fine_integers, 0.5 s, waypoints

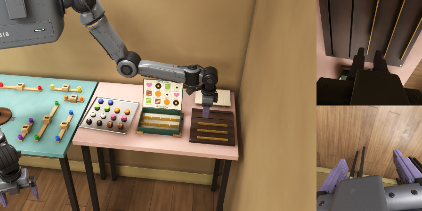R 575 -96 122, 0 0 -100, 0 -100 0, 94. L 285 731 86, 0 0 -100, 91 -41 0, 22. Base. Camera 1431 151 1131, -75 23 -62, 29 96 0
57523,-9604,12165,-31411,2,4,9400,28478,73127,8597,-26351,-17091,-16,2162,0,0,0

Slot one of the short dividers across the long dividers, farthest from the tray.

57526,-9583,12169,-31410,2,5,9400,30035,76402,4041,-26342,-17091,-22,2163,0,4,1
